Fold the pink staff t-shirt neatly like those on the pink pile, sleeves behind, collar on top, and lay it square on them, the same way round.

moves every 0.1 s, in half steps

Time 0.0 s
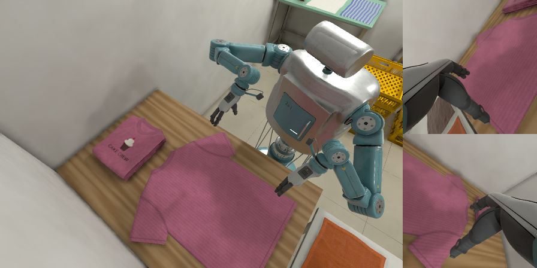C556 R528690402500600500415500448096t515488623i521606624m504606625e523657482 L589704329500600500585500552096t515512623i521394624m504394625e656702309

hold
B497498505
B488491518
B478483534
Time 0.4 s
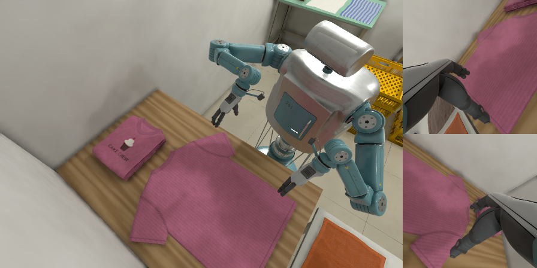C556 R531691401500600500417500445096t515488623i521606624m504606625e523657482 L594705330500600501583500555096t515512623i521394624m504394625e660702312

B468475549
B462470559
B459467564
B460467564
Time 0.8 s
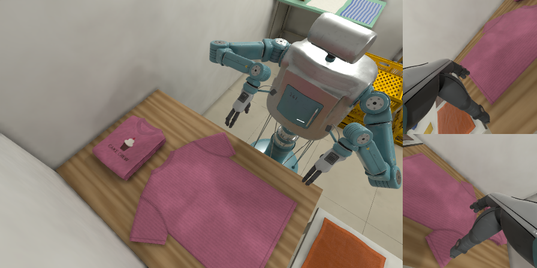C556 R545690403500600500428500431096t515488623i521606624m504606625e522657479 L621704344500600500572500569096t515512623i521394624m504394625e687702336

B463470559
B469476548
B478484534
B490492518
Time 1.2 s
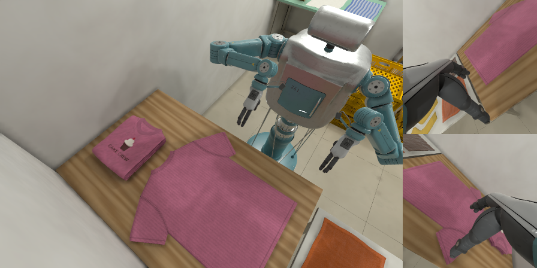C556 R556690405500600500438500422096t515488623i521606624m504606625e522657478 L638704357500600500562500578096t515512623i521394624m504394625e707702361

hold
hold
hold
hold
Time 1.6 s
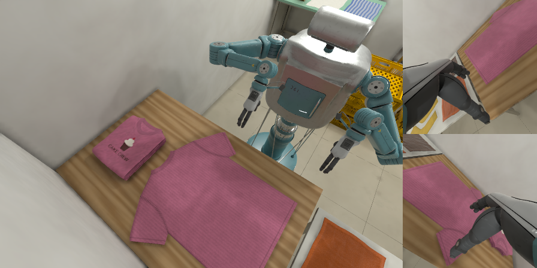C556 R555690404500600500438500421096t515488623i521606624m504606625e522657477 L638704356500600500562500578096t515512623i521394624m504394625e708702362

hold
hold
hold
hold
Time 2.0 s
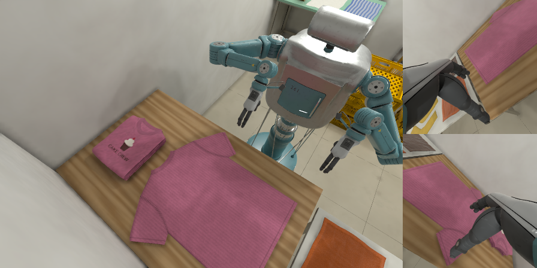C556 R555690404500600500438500421096t515488623i521606624m504606625e522657477 L638704356500600500562500578096t515512623i521394624m504394625e708702362

R500498500 L500498500
R500488500e502508496 L500488500e503486500
R501472502e507510492 L501472502e507468502
R501456502e511502491 L501456502e505452503
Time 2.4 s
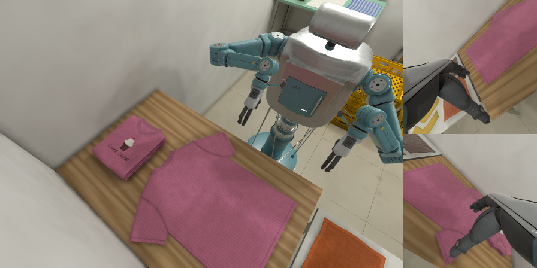C556 R555686405500600500438500421096t515488623i521606624m504606625e523658476 L638700357500600500562500579096t515512623i521394624m504394625e708699362

R501446502e514492492 L501446502e502446503
R500446500e514484492 L500446500e501446502
R500454500e512482496 L500454500e504452505
R500460500e512484496 L499458498e505454506
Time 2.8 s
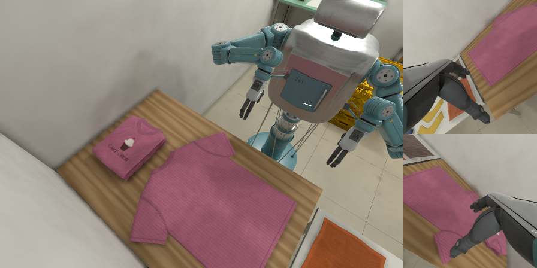C556 R556675405500600500438500421096t515488623i521606624m504606625e526655475 L638689357500600500562500579096t515512623i521394624m504394625e709688363

R499462498e513488497 L499462498e508454507
R499472498e513494497 L500472500e513460510
R499488498e512508496 L500488500e511476507
Re506514495 Le505492503
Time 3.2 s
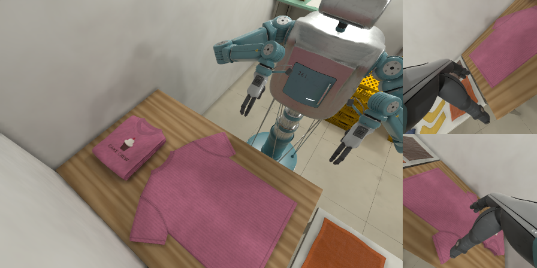C556 R555670405500600500438500421096t515488623i521606624m504606625e528654474 L638684357500600500562500578096t515512623i521394624m504394625e711680364

hold
hold
hold
hold
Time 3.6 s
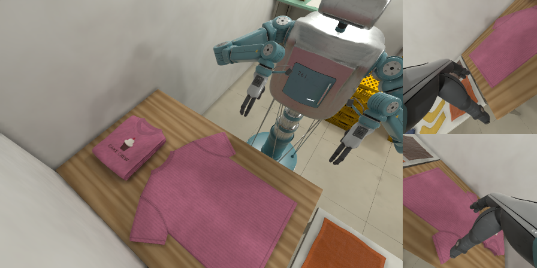C556 R555670404500600500438500421096t515488623i521606624m504606625e529656474 L638684357500600500562500579096t515512623i521394624m504394625e711680364

R497506502500496500500t500501500i500499500m500499500 L493504495500504500500t500499500i500501500m500501500
R491514507500492500500t500502501i500498501m500497500e488496527 L489510489500510500500t500498501i500502501m500503500e513490500
R485526514500486500500t500506502i500495502m500496500e481492548 L482518484500516500500t500494502i500505502m500504500e523482497
R482534519500482500500t500504501i500496501m500498500e481494560 L478524479500520500500t500496501i500504501m500502500e526482497
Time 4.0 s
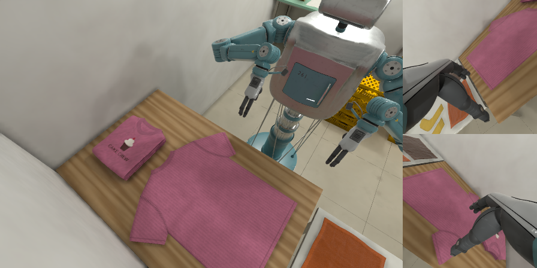C556 R553674406500600500444500417096t515492624i521602625m504603625e527655479 L635687354500600500568500573096t515508624i521398625m504397625e713678364

R479544522500478500500t500504501i500498501e485508568 L475534474500526500500t500496501i500502501e517494502
R474552523500474500500t500508502i500497501m500499501 L471538472498530501500t500492502i500503501m500502501e511504507
R474558523500474500500t500503500i500501499m500495500 L471544472498530501500t500497500i500499499m500505500
R476558521499474498500t500502499i500500499 L471546472500530500500t500498499i500500499
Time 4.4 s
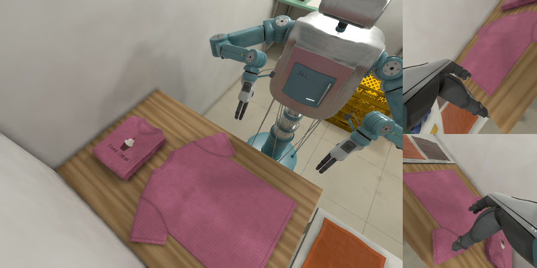C556 R548686411500600500460500408086t515498625i521597627m504600626e524658494 L629696348500600500582500557085t516502626i521403627m504401626e715678365

R478560520499474498500i500501499 L472548474501530502500i500499499m500504500
R478562520500474500500t500502499i500500498m500495500 L473550475501530502500t500498499i500500498m500505500
R480566520500474500500t500504500i500497498m500495500 L475552474498530501500t500496500i500503498m500505500
R482566519500474500500t500505500i500495498m500495500 L475554474498530501500t500494500i500505498m500505500
